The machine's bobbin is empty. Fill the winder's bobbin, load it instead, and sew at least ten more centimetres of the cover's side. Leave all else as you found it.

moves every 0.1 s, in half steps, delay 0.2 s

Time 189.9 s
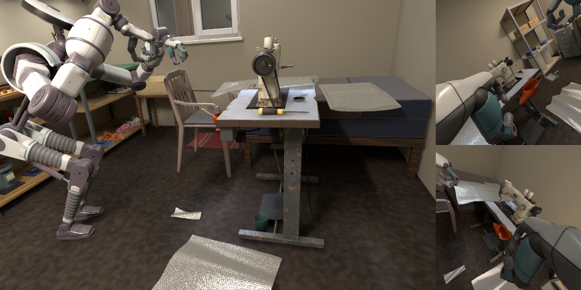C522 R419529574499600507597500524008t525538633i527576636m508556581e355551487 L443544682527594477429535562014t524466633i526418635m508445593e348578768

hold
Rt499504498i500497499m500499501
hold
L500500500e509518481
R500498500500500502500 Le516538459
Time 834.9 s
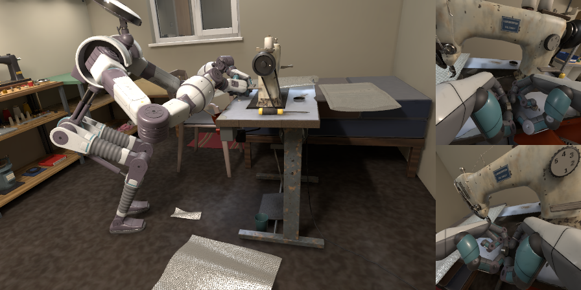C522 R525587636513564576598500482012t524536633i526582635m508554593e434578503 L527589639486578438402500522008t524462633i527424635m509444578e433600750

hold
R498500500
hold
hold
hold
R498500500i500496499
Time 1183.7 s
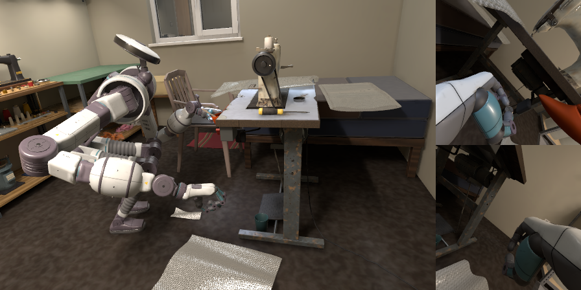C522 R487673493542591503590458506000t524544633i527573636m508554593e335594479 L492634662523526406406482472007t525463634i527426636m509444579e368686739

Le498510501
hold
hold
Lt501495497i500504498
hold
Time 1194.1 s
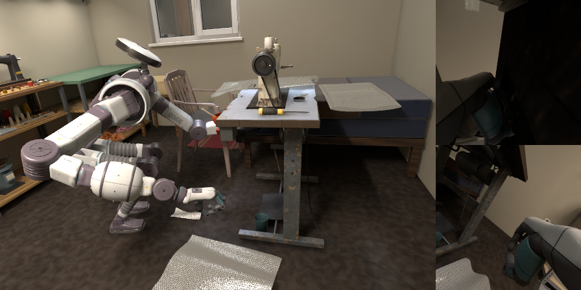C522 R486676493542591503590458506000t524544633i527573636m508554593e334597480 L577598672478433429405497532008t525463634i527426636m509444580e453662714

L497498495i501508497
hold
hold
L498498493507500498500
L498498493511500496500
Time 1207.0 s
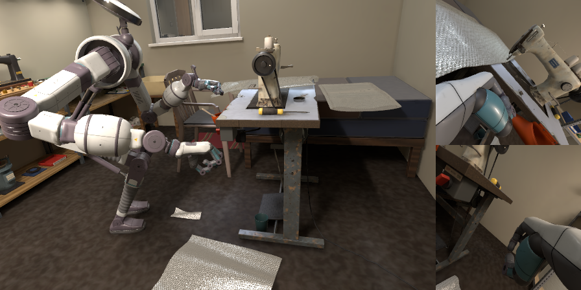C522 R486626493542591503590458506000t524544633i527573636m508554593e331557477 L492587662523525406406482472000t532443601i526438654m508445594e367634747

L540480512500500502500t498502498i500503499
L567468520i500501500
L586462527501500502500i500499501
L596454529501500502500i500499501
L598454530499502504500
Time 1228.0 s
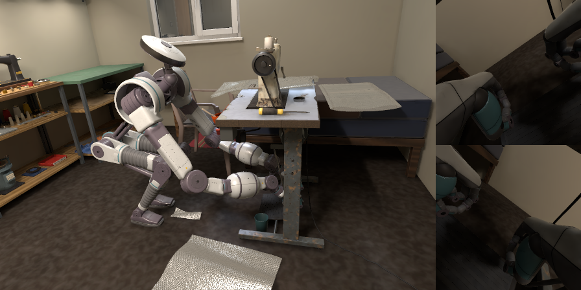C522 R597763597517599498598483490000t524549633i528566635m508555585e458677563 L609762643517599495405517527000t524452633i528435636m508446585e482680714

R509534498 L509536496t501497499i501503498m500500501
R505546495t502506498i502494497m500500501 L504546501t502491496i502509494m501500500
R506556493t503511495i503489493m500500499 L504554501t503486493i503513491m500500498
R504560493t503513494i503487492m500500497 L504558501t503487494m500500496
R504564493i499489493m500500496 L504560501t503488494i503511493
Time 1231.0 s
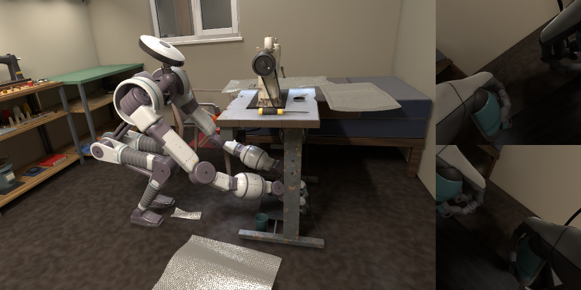C522 R600767598514599498598486490000t522552629i529567635m509556578e466673569 L613766641514599496405515528000t522450630i529434635m509444578e488678706

R481488495m500499505 L483492510t502496499i501507496m500500504e476508531
R482486498 L486488509t502491496i502513492m500500501
R489476502t501501500i501495497m500500502 L489480504t502490495i502513492m500499498
R494478501t502509495i502489493 L496480501t502493497i503508495m500500496
Rt502513493i502487492m500501498 Lt502497498i503504497
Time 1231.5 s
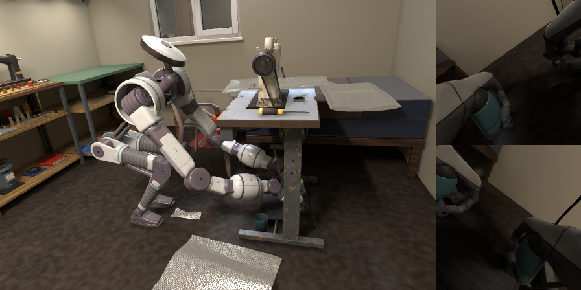C522 R596761597517599498598483489000t524550631i530566634m509554585e459676564 L610761643516599495405517527000t523450630i528436634m509445582e484679713

Rt501509495i499492495m500500496 Lt501502500i501499500m500500497
Rt501504498i500496498m500500496 Lt500504502i497496502m500499497
Rt501499500i501500500m500500496 Lt500504502m500499501
R502504500t500496501i498503501m500500497 L500504500t500501501i499500500m500500504
R502512500i499503501m500501500 L500512500t501493497i501507496m500501505
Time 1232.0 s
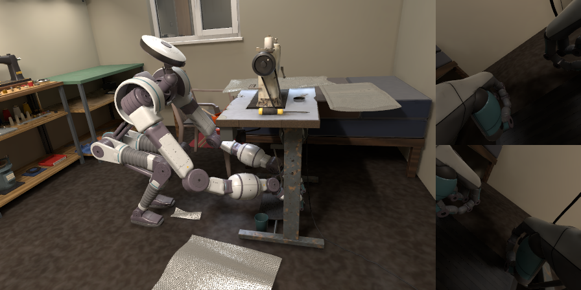C522 R596761597518598498598482489000t523550631i530565634m509555580e458677563 L610761643517598495405517527000t523453632i530433635m509444578e483680714

R504522501m500500503 L502520499t502487493i501513492m500501502
R506528499t501504498i501496498m500500505e516494512 L505526497t502488494i501511493m500500498
R509530498t502511496i501490495 L507528498t502494497i501506497m500500496
R507534496t503514494i502487492m500501500 L504534499t502499500i502501500
R505542495t503512495i501489493m500500497 L504544501t502496498i502503498m500499497
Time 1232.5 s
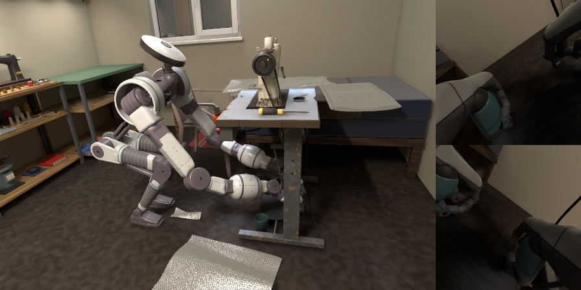C522 R598764598518598498598482490000t523550630i530565633m509555583e460676566 L611764642517598495405518527000t523450630i528437633m509445580e484680711

R506550493t503511495m500500497 L504550501t502491495i501508494m500499499
R506554493t503510495i502490494m500500497 L504554501i500509494
R506560493t503509495i503492495 L504556499i499506496m500500501
R504564491t503505498i503497498m500501497 L506560501t503494498i498502500m500499499
R502564490t502501500i499502501m500501497 L503560503t502498500i498499501m500499497
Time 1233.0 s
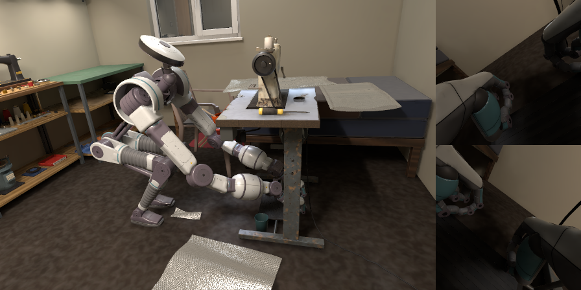C522 R600768598516599499598484490000t522550629i533562632m509556579e465674570 L612767642516599496405516527000t521450628i534439631m509444578e487679707

R500564490t502496503i496507504m500501497 L501560504t502502502i496494503
Rm500500501 Lt502504503i497494503m500500499
Rt503503501i499499499m500499505 Lt503502503i499497502m500501504
Rt505510498i501490495m500498506 L496560507t504495500i501506498m500502507
Rt506514495i502486492m500499502 Lt505489497i501513493m500501505
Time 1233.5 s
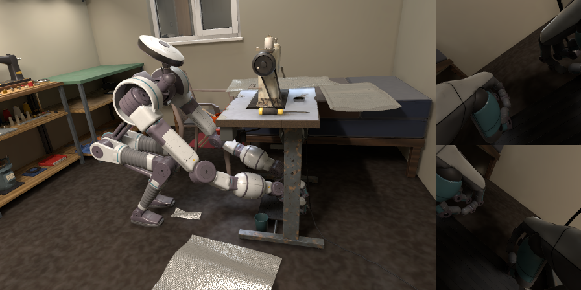C522 R601768598514599498599486491000t520548629i530567635m509556578e468672572 L613768641515599496405515528000t520452629i530433634m509444576e489677705

Rt506514496m500500499 Lt505487496i501512493m500500501
Rt505509498i501495498m500500497 L496558507t505489497i502507496m500499497
R491552486t505505500i501499500m500501497 L494550509t504493499i502503499
R489540485t505501502i501503502m500501497 L492540508t504498501i500499501m500499497
R487522487t504497502i499505502m500501498 L491522510t503503503i496494503m500499497
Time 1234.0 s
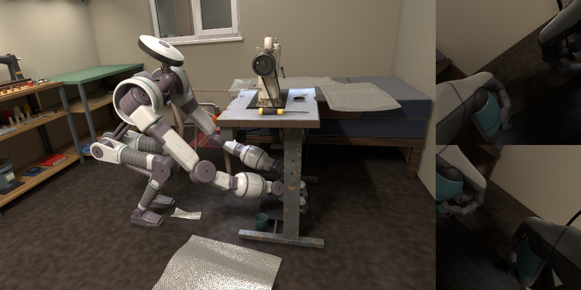C522 R600769598514599499599486491000t519550629i530562633m509555579e467672571 L613768641514599496405515528000t521450629i533440632m509444579e489678706

R484506490m500500502 L487506511t503503502m500500501
R481494493m500499505 L486498509m500502504
R481486495m500499506e466518471 L486490507t502498500i501504497m500502506
R484482498t501500501i500497499m500499505 L488488505t502492497i502510494
R492474500t502506498i502492496 L493480504t502490495i502512492m500499500
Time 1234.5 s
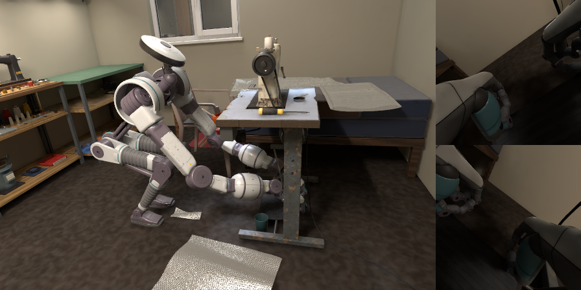C522 R597764597515599498598484489000t523550630i529567635m509555582e461676565 L611764642515599496405516528000t523450629i530434634m509445581e485679711

R496480501t503513494i503487492m500500499 L496482501t502494497i500507496m500500496
Rt502510495i502491494m500500496 Lt502498499i500502499m500500497
Rt501505497i502495497 Lt502502501i501498501m500499497
Rt501500500i500499500m500500496 Lt500504502i497496502
Rt500496502i496505503m500500497 Lm500500502
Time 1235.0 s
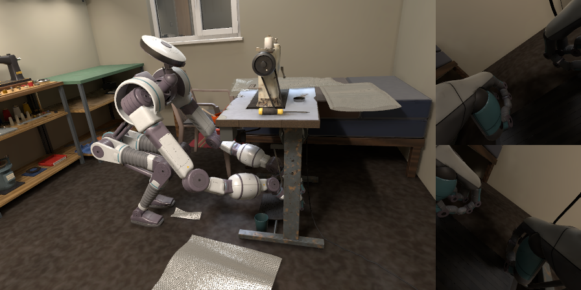C522 R596761597517598498598482489000t524551630i534563633m509555581e458677563 L609761643517598495405517527000t523450630i531436633m509445579e483680713

R491486504i498504502m500501499 L491486502t501500500i500501500m500501505e495498519
R473460508t500498501m500500503 L473458508t502492496i502508496
R458436513t501505498i501495497m500500505 L460434513t503486493i502513492m500500501
R452426513t502512494i502488493e457510457 L456426514t502488494m500500498
R460444511t502514493i501487492m500501500e469506466 L462444512t501493496i501506496m500500497
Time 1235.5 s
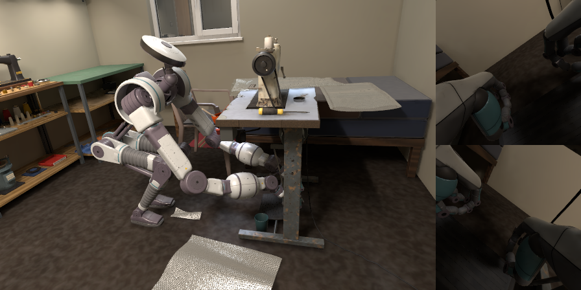C522 R592754599518598498598482489000t524549632i530567635m509555581e453679558 L605754644517598495405518527000t523450630i530437633m509445582e479681720

R480472506t501507496i498494496m500500496 Lt501497499i502502499m500500497
Rt501503498i497499499m500500496 L495494503t501502501i501498501m500499497
R500502500500500502500t501498500i500502501m500500497 L500502500t500504502i499496502
Rt501496501i499503502m500501498 Lt500504501m500500502
Rm500500502 Lt500500499i500501499m500501505
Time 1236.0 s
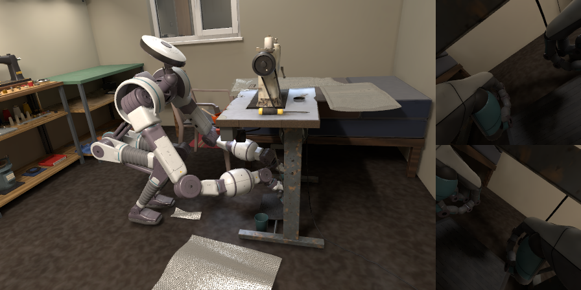C522 R587746600517598498598482489000t523551630i530565634m509555579e448679554 L600746646517598495405517527000t523452631i530434634m509444578e475681726

Rt501501500i500499500m500499505 Lt502492496i501508495m500501505 B499499501
Rt501508497i501492496 Lt503486493i502513492m500500501 B493496510
Rt502514493i502487492m500500501 Lm500500498 B483490525
Rt502511495i501490494m500501497 Lt502493497i502506497m500500496 B471482544
Rt502505497i502495497 Lt501497499i502502499 B462476558
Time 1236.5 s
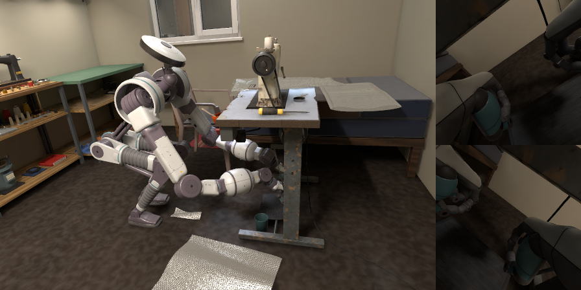C522 R585747605517599499598483492000t523551631i528564634m509555583e448679555 L597747651517599496405517525000t523450630i528437633m509445582e470681728

R500498500t501501499i500499499m500500497 Lt500502501i501498501m500499497 B456471568
Rt499496501i495505502m500501497 Lt500504502i499496502 B454470571
Rm500500499 Lm500500502 B455470569
Rt500498501m500499503 Lt501499500i500501500m500501505 B460474560
Rt501505498i501495497m500499506 Lt502491496i501509496m500501505 B469480547
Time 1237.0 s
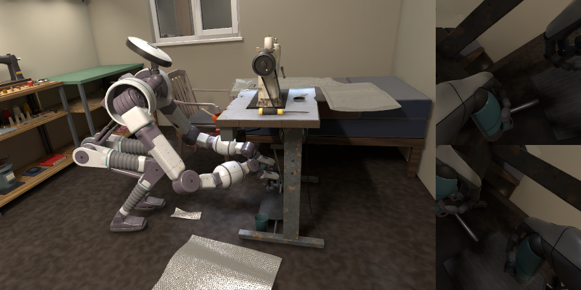C522 R566746647517598502597483515000t523548631i529567635m509556578e444679567 L567746694517598499402517503000t523453632i529433635m509444578e427681740

Rt502512495i502489494m500500504 Lt503485493i502514492m500500502 B481488529
Rt503514493i502487492m500501500 Lt502488494m500499498
Rt502509496i500492496m500500496 Lt502493497i502506497m500500496
Rt502504498i500496498m500500497 Lt502498499i502502499m500500497
Rt502499500i501500500m500500497 Lt501503501i501497501m500499497
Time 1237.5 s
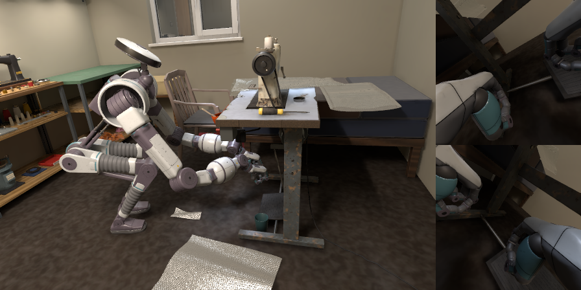C522 R556746662517598504596483524000t522551631i529564633m509556581e442679571 L553746709518598501402518493000t523450631i529437633m509444580e408681742

Rt500496501i497504502m500501497 Lt500504501i499496501m500499499
Rm500500501 Lm500500502
Ri499501500m500499504 Lt501497499i500503499m500501505
Rt501506497i501494496m500499505 Lt502490496i501510495
Rt502513494i502488493 Lt502486493i501514492m500500501
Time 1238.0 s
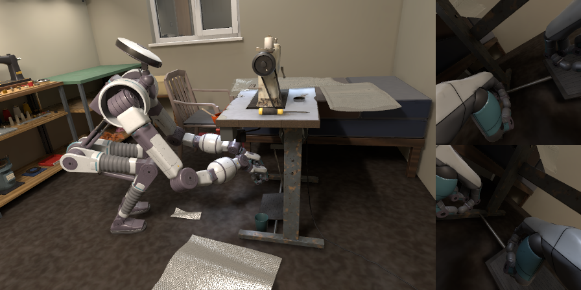C522 R556746662517598504596483523000t523548632i529567635m509555580e442679571 L553746709517598501402517493000t524453631i530434634m509444581e409681742

Rt503513493i502488493m500501499 Lt501490495i500509495m500500497
Rt501507497i498495497m500500496 Lt501496498i500504498
R495490485506500501500t501502499i498499500m500500497 L493490496496500501500t501500500i498499500m500500497
R491478461514502503500t501497501i501502501m500501497 L484476490490500500500t500503501i496496502m500499497
R486464429523504506500t501496502i500503502m500501499 L471456483482500500500t500503501i498497501m500500501
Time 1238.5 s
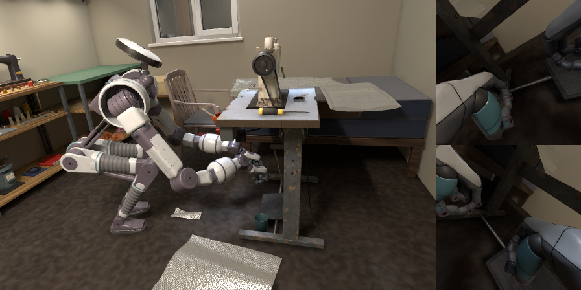C522 R555745660516598506596483523000t522551631i530565634m509555579e442679570 L552745709517599499402517493000t524451631i530435634m509445579e408681742

R482452411533504508500t501497501m500500502 L463442475475500500500m500501504
R477444398537506507500t501502499i500498499m500499505e458484375 L459434474471500501500t501497499i501503498m500501506
R471442396537508507500t502510495i501491495e452478373 L456434471470498503500t501490496i501510495m500500503
R465444399535510506500t503514493i502487492m500500501e444476382 L455434473470498503500t502486493i502513492m500499500
R464444401534512504500t502509496i501491495m500500496 L456436471470498503500t502490495i501509495m500500496
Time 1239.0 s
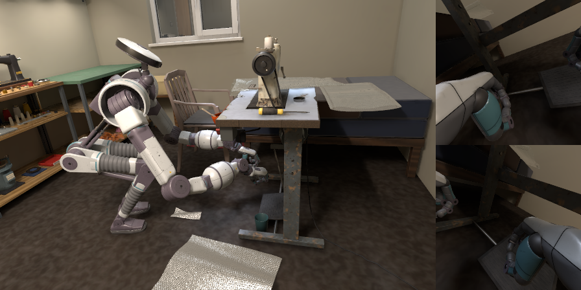C522 R550734641513595530597482514000t524550631i530565634m509555582e432677544 L543732702517597481402515489000t524451631i530436633m509445583e399680749

R459444404534514504500t501504498i501496498 L457436473470496503500t502496498i502504498m500500496
R455444405532514504500t501500500i500501500m500500497 L458436471470496503500t501500500i499500500m500500497
R451444406531518501500t500496501i497505502m500501497 L456436471470498503500t499504501i495496502m500499497e463492524
R446446409529520499500i499503501m500500501 L456436471471500501500i498497501m500500501
R440446414527522498500t500498501m500499504 L458436471470500503500m500501504
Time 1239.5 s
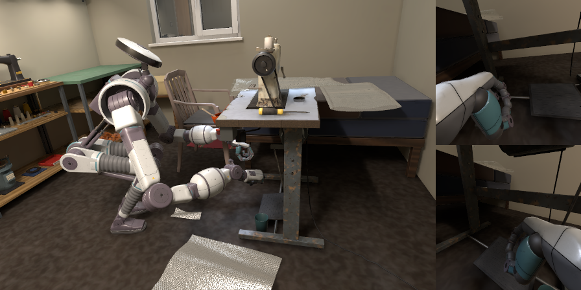C522 R540719617516583553598482497000t523549631i530566634m509556578e413672520 L532715694516589457402510484000t523452631i530435634m509444578e389679754

R438446415526524496500t501506498i500493497m500499506 L458438469468500503500t501496499i501503499m500501506
R433448418524526493500t502513494i501488493m500500503 L460436470468500503500t502490496i501510495m500500503
R430450422523528491500t502514493i502487493m500501499 L456438469468500503500t503486493i502513492m500499500
R428452423523530491500t501509495i499492495m500500496e351516520 L458436469469500501500t502490495i500509495m500500496
R425452425521532491500t501504498i499497498m500500497e344520541 L458438469469500501500t501495498i501504498m500500496
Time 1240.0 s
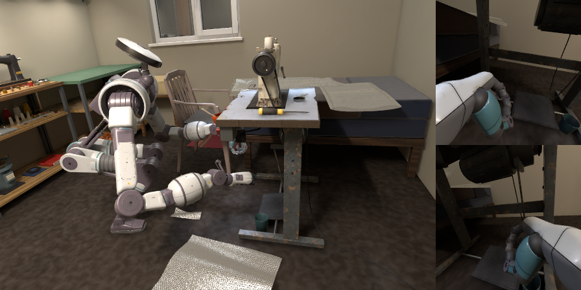C522 R524705597532569564594481473000t523551631i531564633m509555582e382672512 L520698686514575436402503482000t523450631i529437633m509445583e380678758

R424454422521534489500t501499500i501501500m500501497e343520561 L458438467470500503500t501500500i501500500m500500497
R426456423519534488500t500496501i498504502m500501497 L458438467470500503500t500504501i497496501m500499497
R427458419521534489500m500500501 L458438467470500503500m500500501
R432456416521534489500t501499500m500499504 L458440469470500503500m500500504
R435458412523532489500t502506497i501494496m500499506 L456440469470498503500t501496499i500504499m500501506
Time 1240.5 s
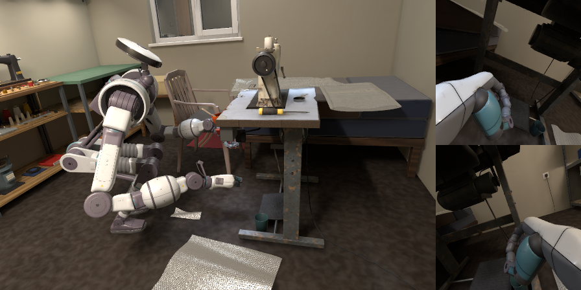C522 R505691575558552563579481442000t523548631i529568635m509556579e345675525 L508680676514555417402496481000t523453632i529433634m509445579e372678758

R439456411525530490500t502513494i502488493m500500503 L456438469472496504500t502490495i502510495
R441454412529528492500t502513494i502488493m500500499 L455438467474496504500t503486493i503513492m500500499
R440450416528528494500t501507497i499494497m500500496 L455438467476494505500t502490495i501509495m500500496
R434446425527528492500t501502499i498499500 L452440468476492505500t501495498i500504498
R427444437525530490500t501497501i501502501m500501497 L452438470478488505500t501500500i499500500m500500497
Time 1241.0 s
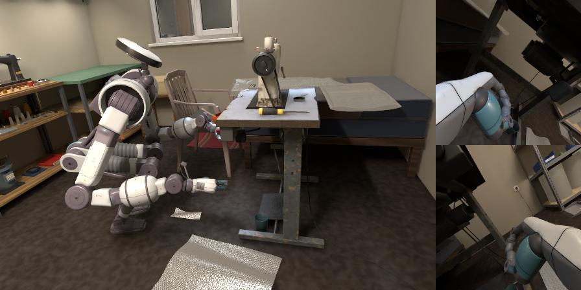C522 R492679555574536557564490424000t522551630i528564633m509555581e320672541 L498665669515537409403489479000t523450631i530437633m509445581e362681753

R429450454519528488500t501496501i499503501 L457446473483488504500t500504501i496495502m500499497
R439460473513522487500m500500502 L464458477487490503500m500499500
R460476488509514490500t501502499i501498499m500499505e465492570 L479476487493494502500m500500504
R482490496t502510496i502491495e484496533 L491490494t500496499i500504498m500501506
Rt502514493i502487492m500500501e497502514 L499498498t501490495i501510494m500501504
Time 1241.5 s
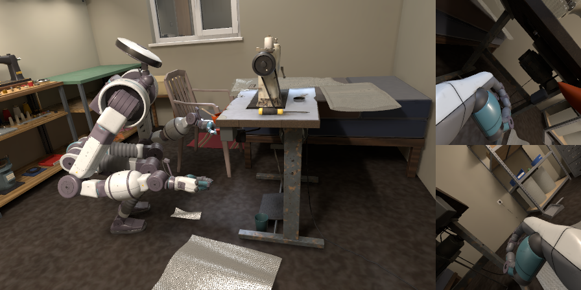C522 R477667545586521546547497412000t523548631i529567634m509555581e305668563 L488652663523525406406482472000t523453632i530433635m509445580e353686741

R500502498500502500500t501509495i500491495m500500497e501502504 Lt502486493i502514492m500500499
R500500500t501504498i501496498 Lt502490495i501509495m500500496
Rt501500500i501500500m500500497 Lt502495498i501504498
Rt500496501i497504502m500501497 Lt501500500i499500500m500500497
Rt501497501i498504502m500501498 Lt500504501i495495502m500499497
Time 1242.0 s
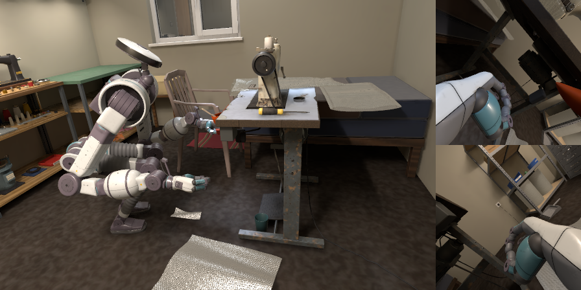C522 R476667545587521544546498411000t523550631i531565634m509555579e305669564 L488652663523525406406482472000t523450631i533437633m509445580e353686741

Rt517505503i498519510m500497510 Lm500499500
Rt542523498i497558515m498506548 Lm500500504
Rt552541485i504588498m496557575 Lt501500500i499500500m500501505
Rt539554470i510581477m497627541 Lt501499500i500501500m500501504
Rt510555462m500623495 Li500502500m500500503
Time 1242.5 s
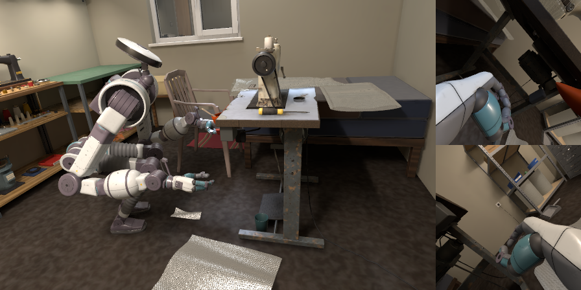C522 R476667545587521544546498411007t566569630i528628650m506565632e305669564 L488652663523525406406482472000t523453632i529434635m509445582e353686741

Rt491540470i505517485 Lt500498501m500500502
Rt491519485i501505495m501513490
Rt494502501i495487512m500483513 Lm500500501
Rt496482512i488447532m499429525
Rt487463516i490409531m501387491 Li499502499
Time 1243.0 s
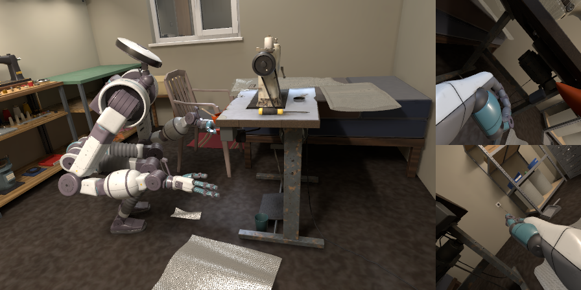C522 R476667545587521544546498411029t574625593i536670628m506678636e305669564 L488652663523525406406482472000t524452633i529435635m509445585e353686741

Rt473449508i494413514m502400448
Rt465449498m502449445 Li500502499
Rt472465493i501476495m501488472
Rt486484495m501497491
Rt491496495m500500494
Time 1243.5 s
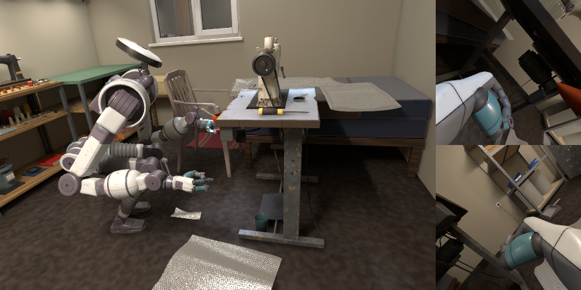C522 R476667545587521544546497411000t536555605i525564655m508555598e305669564 L488652663523525406406482472000t524452633i528435635m509445585e353686741

Rt497500497i500498499m500500496
R500494500t497500497e499498504 L500494500e500496500
R498484500t499501497i499501500e502494509 L500484500t501498499e501488502
R498472500t499502497e503488513 L498470500e503478503
R500460500t499503498i500502501e503482513 L498460500e505470503
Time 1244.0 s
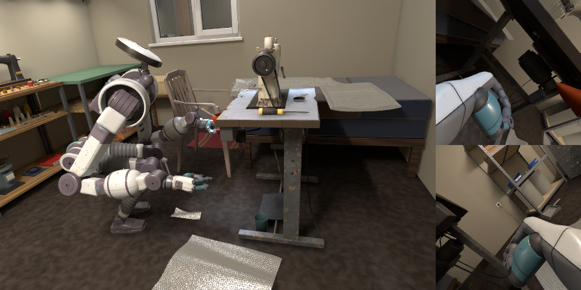C522 R476665545587521544546497411000t531552602i526559653m508554593e305668565 L488650663523525406406482472000t524452633i528435635m509445585e353685741

R500448500e505478514 L500448500t500499500e508466502
R500438500i500501500e507476514 L500438500e514462503
R500442500e505474512 L500440500e510460502
R500446500t500501499e505472512 L500446500e505458503
R500452500500500498500i500501500e505470512 L500452500498500500500e502456500
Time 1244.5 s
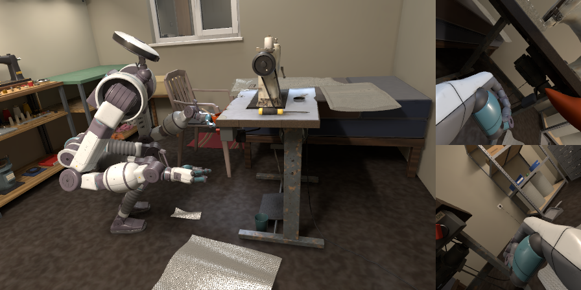C522 R476652545587521544546498411000t529554600i526559653m508554593e306663568 L488636663523525406406482472000t524452633i528435635m509445585e355676742

R500454500e504468509 L500454500e498456501
R500456500e504468509 L500454500e498454500
R500454500e506466510 L502454500e500452500
R502452500e506466510 L502452500e500452500
R502454500e504464507 L500456500e496450499
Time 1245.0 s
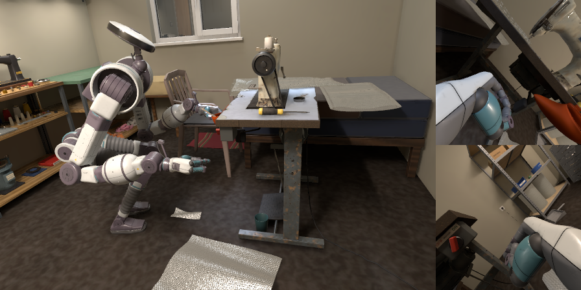C522 R476641545587520545546497411000t529554600i526559653m508554593e307655571 L488625663523524406405482473000t524452633i528435635m509445585e356665742

R500454500e504464509 L500454500e496450499
R500456500e504462511 L500456500t501498499e496450501
R500458500e504462509 L500458502e496450501
R500458500e504462509 L500460500e494450499
R500456500e504462511 L500456500t500499500e496450499
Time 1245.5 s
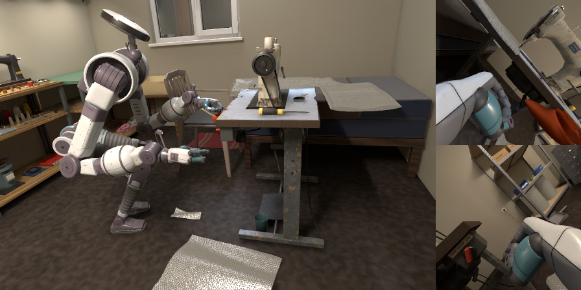C522 R476629545587520545546497411000t529554600i526559653m508554593e308645573 L488614663523524406405482473000t524452633i528435635m509445585e355652742

R500456500e505462512 L500458500e496450499
R500460500e505462514 L500462500e496452501
R500466500500500502500e503462513 L500468500e494452499
R500476500e502464511 L500474500e492456498
R500488500e502478511 Le494472499
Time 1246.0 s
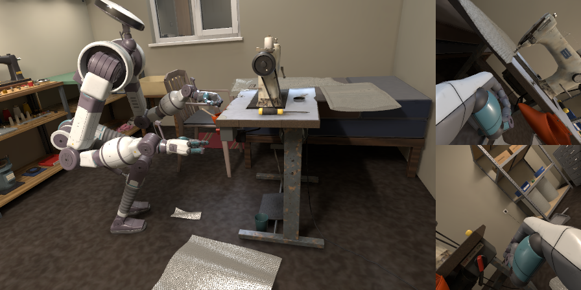C522 R476619545587520545546497411000t529554600i526559653m508554593e309636576 L488604663523525406405482473000t524452633i528435635m509445585e354640742

Re502492509
R500500500
hold
hold
Re496498489
